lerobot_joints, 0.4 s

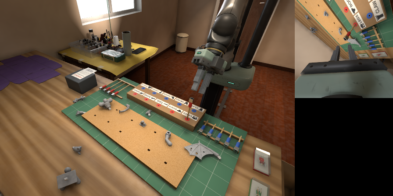R joints -8 18 -3 104 -9 20 -40, 655 39 190, 61 -2 -79, -62 61 -50, 25. Torso joints 448. Base. Camera 1122 138 491, -66 -44 -61, -56 83 0
{"j1.pos": -7.8, "j2.pos": 18.5, "j3.pos": -3.3, "j4.pos": 103.9, "j5.pos": -8.8, "j6.pos": 20.1, "j7.pos": -39.9, "grip.pos": 23, "t1.pos": 448.4, "forward.pos": 0.0, "left.pos": 0.0, "turn_left.pos": 0.0}

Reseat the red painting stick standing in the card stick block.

{"j1.pos": -7.5, "j2.pos": 23.0, "j3.pos": -1.3, "j4.pos": 93.0, "j5.pos": -12.1, "j6.pos": 38.6, "j7.pos": -48.4, "grip.pos": 23, "t1.pos": 448.4, "forward.pos": -0.2, "left.pos": 0.0, "turn_left.pos": 0.0}
